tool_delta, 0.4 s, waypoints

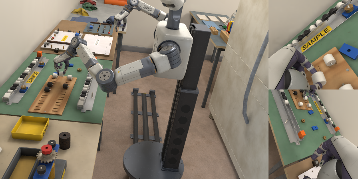R -36 588 1952, 0 100 0, -77 0 -63, 25, tips 15 19 124, 15 75 125, 6 43 74, -10 40 66, -21 39 59. L -354 746 1485, 0 100 0, 100 0 0, 10, tips 15 -29 124, 15 -63 125, 7 -44 67, -9 -40 59, -21 -39 53. Base. Camera 813, 6 48 88, 99 -12 0

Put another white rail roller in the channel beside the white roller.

R500500500t500501501m500500500r500500500l500500500 L543589500499500500490t501486496i502514495m500499496r499499498l500499499
